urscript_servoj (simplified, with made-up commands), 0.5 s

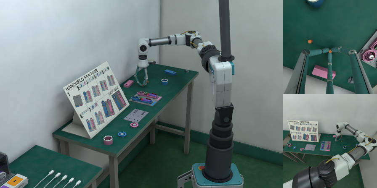R joints 67 88 -64 92 -92 85 125, 460 -530 12, 0 0 -100, 52 86 0, 6, tips 0 -9 199, 9 6 199, -8 5 199. Torso joints 243. Base. Camera 551 1823 1097, -3 -90 -44, -100 3 0
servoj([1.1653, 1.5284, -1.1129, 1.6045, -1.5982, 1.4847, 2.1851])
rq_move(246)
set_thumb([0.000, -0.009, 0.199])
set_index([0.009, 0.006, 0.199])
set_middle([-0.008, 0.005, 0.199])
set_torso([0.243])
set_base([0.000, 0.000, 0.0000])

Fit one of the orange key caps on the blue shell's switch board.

servoj([1.1742, 1.5262, -1.1034, 1.6140, -1.6029, 1.5046, 2.1921])
rq_move(255)
set_thumb([0.000, 0.001, 0.195])
set_index([-0.005, -0.003, 0.193])
set_middle([0.005, -0.003, 0.193])
